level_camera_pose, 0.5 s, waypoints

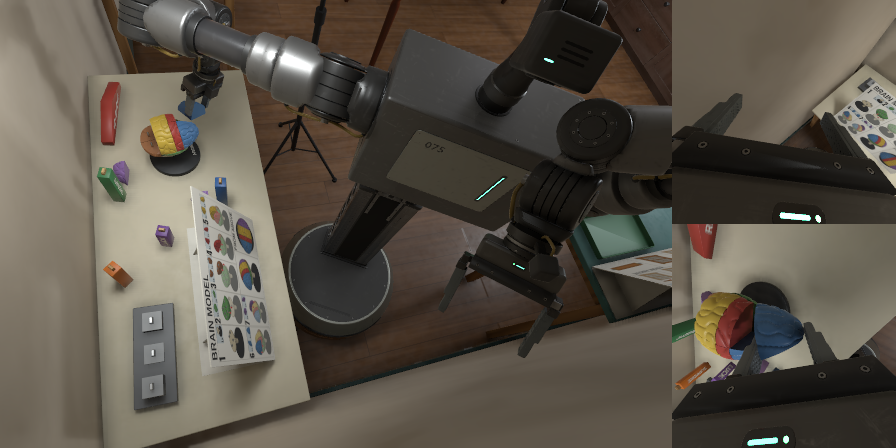R -203 997 766, -25 96 -15, 58 27 76, 54. L 332 524 88, -19 71 -68, -78 32 54, 110. Base. Camera 1955, 19 90 39, 98 -21 0
R449749442475596485558527576054 L583631272481571432422532554110 B500500500

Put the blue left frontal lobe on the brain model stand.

R447748437472595485582532547051 L583631272480571432423531555110 B499500500
